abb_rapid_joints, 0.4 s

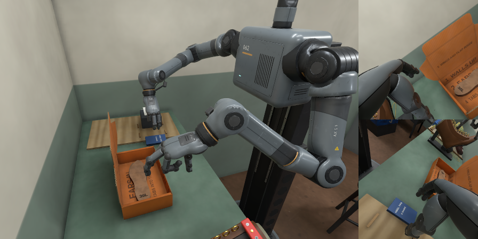R joints 18 73 -35 116 86 -67 -51, 452 -285 995, -2 -24 -97, 7 97 -24, 74, tips 17 2 124, 28 92 125, 6 93 125, -13 40 66. L joints -1 21 -14 132 11 -76 22, 522 192 1112, 20 -12 -97, -97 9 -21, 96, tips 16 13 122, 29 -105 124, 6 -107 124, -13 -40 67. Torso joints 827. Base. Camera 642 586 1495, -31 -82 -48, -94 34 2
T_ROB_R: MoveAbsJ [17.7,72.6,-34.5,115.6,86.4,-66.8,-51.0], vmax, fine, tool0;
T_ROB_R: g_MoveTo 74.5;
T_ROB_R: Set_thumb [17.1,1.5,123.5];
T_ROB_R: Set_index [27.7,92.2,124.9];
T_ROB_R: Set_middle [5.6,92.8,124.6];
T_ROB_R: Set_ring [-13.1,40.3,66.5];
T_ROB_L: MoveAbsJ [-0.6,21.1,-13.8,132.5,11.1,-76.3,22.4], vmax, fine, tool0;
T_ROB_L: g_MoveTo 96.0;
T_ROB_L: Set_thumb [16.4,12.6,121.9];
T_ROB_L: Set_index [28.9,-104.7,123.9];
T_ROB_L: Set_middle [5.6,-106.9,124.4];
T_ROB_L: Set_ring [-13.1,-40.2,66.9];
Set_torso [827.0];
Set_base [0.0,0.0,0.0];

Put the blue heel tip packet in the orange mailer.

T_ROB_R: MoveAbsJ [17.6,68.4,-38.4,111.4,82.1,-65.0,-52.4], vmax, fine, tool0;
T_ROB_R: g_MoveTo 74.8;
T_ROB_R: Set_thumb [17.2,1.4,123.5];
T_ROB_R: Set_index [27.7,92.6,124.3];
T_ROB_R: Set_middle [5.6,92.9,124.6];
T_ROB_R: Set_ring [-13.1,40.3,66.6];
T_ROB_L: MoveAbsJ [-0.5,21.1,-13.8,132.3,11.1,-76.3,22.5], vmax, fine, tool0;
T_ROB_L: g_MoveTo 95.7;
T_ROB_L: Set_thumb [16.6,12.2,122.6];
T_ROB_L: Set_index [28.8,-106.7,123.6];
T_ROB_L: Set_middle [5.6,-107.5,125.1];
T_ROB_L: Set_ring [-13.0,-39.8,66.3];
Set_base [-0.2,0.0,0.0];
